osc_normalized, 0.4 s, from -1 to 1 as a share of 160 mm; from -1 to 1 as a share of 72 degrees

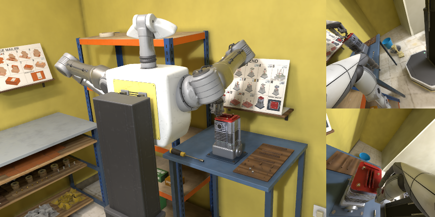R 554 -4 243, 0 -1 -100, -37 -93 0, 0, tips 18 41 122, 19 61 124, 7 47 70, -11 45 62. L 311 360 117, 0 0 -100, -30 95 0, 74, tips 9 10 133, 16 -112 134, 6 -47 81, -11 -43 72. Base. Camera -827 -788 817, 73 61 -31, 62 -78 -8

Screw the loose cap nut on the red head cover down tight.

[0.012, 0.002, 0.001, -0.002, -0.001, -0.625, 1.00, 0.006, 0.000, 0.000, 0.000, 0.000, 0.000, 0.000, 0.001, -0.008, 0.000, 0.004, -0.007, 0.000, 0.000, 0.000, 0.000, 0.000, 0.000, -0.43, 0.000, 0.000, 0.000, 0.000, 0.000, 0.000, 0.000, 0.000, 0.000, 0.000, 0.000, 0.000, 0.000, 0.000, 0.000]
